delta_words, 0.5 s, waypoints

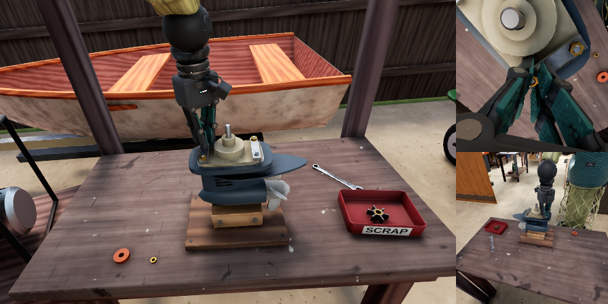R -78 298 503, 0 100 0, -80 0 -60, 9. Base. Camera 553, -4 56 83, 100 7 0

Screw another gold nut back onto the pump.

R left 1 up 3 ccw 13 open 9 B500500500
